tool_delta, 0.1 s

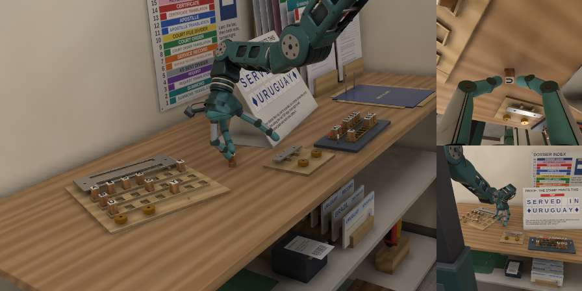R 2 473 1278, 17 98 -4, 70 -9 71, 91, tips 0 -24 152, 20 12 152, -99 57 134. Base. Camera 519, -3 34 94, 100 8 0

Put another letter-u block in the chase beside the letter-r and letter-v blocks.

R502499511500500500500t500499500i500500500m500500500 B500500500
